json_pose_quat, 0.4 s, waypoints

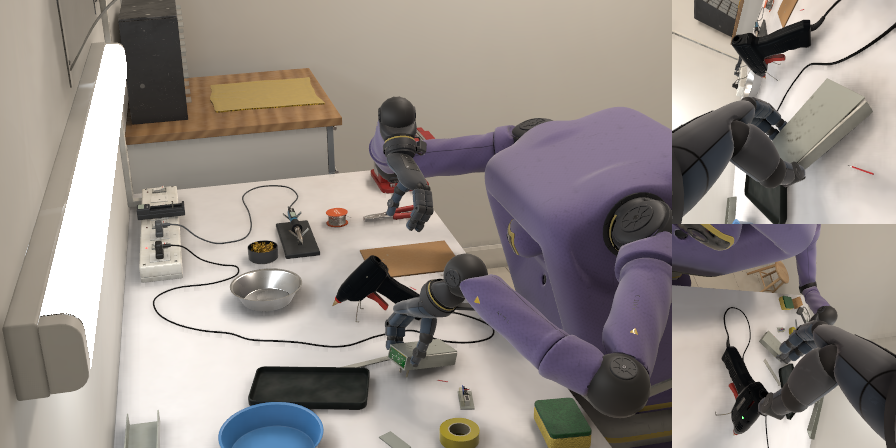R 487 -38 199, 36 12 -92, -34 94 -1, 66, tips 17 -1 106, 26 81 107, 7 81 107. L 545 197 48, 36 14 -92, -35 94 1, 45, tips 17 -10 106, 26 -70 106, 7 -70 106. Camera 877 1544 883, -15 -91 -39, -98 18 -4
{"right": {"position": [0.487, -0.038, 0.199], "rotation": [0.193, -0.170, 0.966, 0.028], "gripper": 0.066, "thumb": [0.017, -0.001, 0.106], "index": [0.026, 0.081, 0.107], "middle": [0.007, 0.081, 0.107]}, "left": {"position": [0.545, 0.197, 0.048], "rotation": [0.194, -0.173, 0.965, 0.038], "gripper": 0.045, "thumb": [0.017, -0.010, 0.106], "index": [0.026, -0.070, 0.106], "middle": [0.007, -0.070, 0.106]}}

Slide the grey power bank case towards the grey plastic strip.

{"left": {"position": [0.545, 0.197, 0.047], "rotation": [0.193, -0.173, 0.965, 0.038], "gripper": 0.055, "thumb": [0.017, -0.004, 0.106], "index": [0.026, -0.076, 0.106], "middle": [0.007, -0.076, 0.106]}}
